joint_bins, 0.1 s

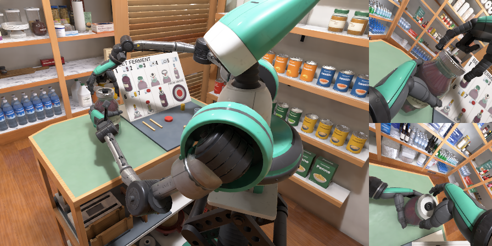R joints 106 46 -94 83 -88 58 -171, 618 -170 216, 0 0 -100, 87 49 0, 84, tips 15 -3 125, 24 97 125, 6 97 125, -10 40 66, -21 39 59. L joints 41 1 -41 72 51 -20 55, 609 -174 123, 8 -98 -18, -100 -8 -1, 96, tips 15 6 124, 21 -114 117, 4 -111 123, -13 -112 119, -28 -107 100. Torso joints 279. Base. Camera -12 646 652, 27 -82 -51, -94 -34 6

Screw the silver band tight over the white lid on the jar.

128 127 128 128 128 128 128 224 128 128 128 128 128 128 128 128 128 128 128 128 128 128 128 128 128 128 128 128 128 128 235 128 128 128 128 128 128 128 128 128 128 128 128 128 128 128 128 128 128 128
